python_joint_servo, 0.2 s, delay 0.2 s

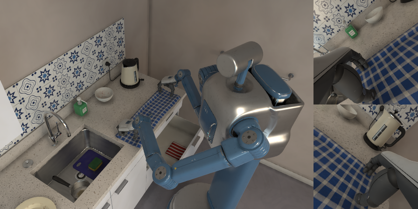R joints -11 0 85 116 33 -82 -32, 159 -774 953, 2 -3 -100, 71 -70 3, 77, tips 22 17 177, 34 115 178, 9 115 178, -14 57 94, -30 55 85. L joints 53 -6 -90 83 23 -62 53, 550 -377 954, 2 -3 -100, -71 70 -4, 78, tips 21 -16 177, 34 -115 178, 9 -116 178, -14 -57 94, -30 -55 85. Torso joints 607. Camera 726 867 2432, -21 -70 -68, -97 25 5
right.servo_j([-0.195, 0.004, 1.484, 2.032, 0.584, -1.429, -0.559])
right.gripper.move(0.077)
right.move_thumb(0.022, 0.017, 0.177)
right.move_index(0.034, 0.115, 0.178)
right.move_middle(0.009, 0.115, 0.178)
right.move_ring(-0.014, 0.057, 0.094)
right.move_little(-0.030, 0.055, 0.085)
left.servo_j([0.920, -0.108, -1.578, 1.445, 0.400, -1.082, 0.919])
left.gripper.move(0.078)
left.move_thumb(0.021, -0.016, 0.177)
left.move_index(0.034, -0.115, 0.178)
left.move_middle(0.009, -0.116, 0.178)
left.move_ring(-0.014, -0.057, 0.094)
left.move_little(-0.030, -0.055, 0.085)
torso.move(0.607)

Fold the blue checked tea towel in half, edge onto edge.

right.servo_j([-0.239, -0.075, 1.524, 2.089, 0.644, -1.419, -0.588])
right.gripper.move(0.079)
right.move_thumb(0.022, 0.014, 0.177)
right.move_ring(-0.014, 0.057, 0.093)
left.servo_j([0.886, -0.035, -1.594, 1.583, 0.348, -1.138, 0.959])
left.gripper.move(0.079)
left.move_thumb(0.021, -0.015, 0.177)
left.move_middle(0.009, -0.115, 0.178)
